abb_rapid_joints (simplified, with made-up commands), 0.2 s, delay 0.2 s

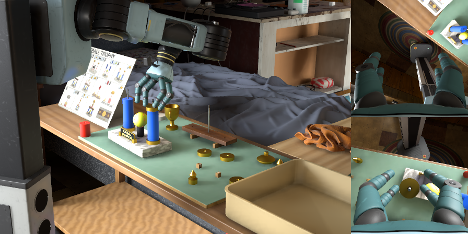R joints 64 53 -77 98 101 -97 -26, 374 -205 180, -48 19 -86, 34 94 1, 57, tips 19 -37 131, 19 36 131, -19 31 130, -19 -31 130. L joints 125 58 -98 109 -65 104 -37, 410 237 443, 0 0 -100, 0 -100 0, 112, tips 19 66 131, 19 -66 131, -19 -66 131, -19 66 131. Torso joints 777. Base. Camera -1089 -791 654, 90 31 -31, 32 -95 0
T_ROB_R: MoveAbsJ [63.8,52.7,-76.8,98.0,101.4,-97.2,-25.6], v10, fine, tool0;
T_ROB_R: g_MoveTo 57.3;
T_ROB_R: Set_thumb [18.6,-37.2,131.3];
T_ROB_R: Set_index [18.6,36.4,131.1];
T_ROB_R: Set_middle [-18.6,31.2,130.2];
T_ROB_R: Set_ring [-18.6,-31.3,130.3];
T_ROB_L: MoveAbsJ [124.5,58.2,-97.6,109.3,-65.4,104.4,-37.0], v10, fine, tool0;
T_ROB_L: g_MoveTo 111.7;
T_ROB_L: Set_thumb [18.6,66.1,131.0];
T_ROB_L: Set_index [18.6,-66.1,131.1];
T_ROB_L: Set_middle [-18.6,-66.1,131.1];
T_ROB_L: Set_ring [-18.6,66.1,131.0];
Set_torso [777.3];
Set_base [0.0,0.0,0.0];

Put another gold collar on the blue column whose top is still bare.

T_ROB_R: MoveAbsJ [64.5,53.0,-76.3,98.6,102.2,-98.1,-24.9], v20, fine, tool0;
T_ROB_R: g_MoveTo 58.0;
T_ROB_R: Set_thumb [18.6,-37.5,131.3];
T_ROB_R: Set_index [18.6,36.9,131.1];
T_ROB_R: Set_middle [-18.6,37.0,131.0];
T_ROB_R: Set_ring [-18.6,-36.8,131.2];
Set_base [0.2,0.2,0.0];
